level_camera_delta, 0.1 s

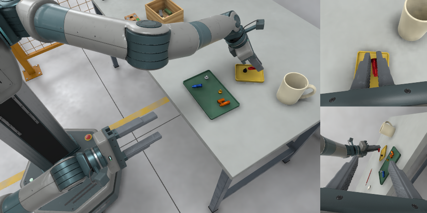R -67 609 352, 83 9 54, 8 96 -27, 70. L 324 712 664, 59 80 3, 5 0 -100, 14. Camera 771, -7 82 57, 100 8 0

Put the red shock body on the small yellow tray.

R500500500 L501502501500500500486
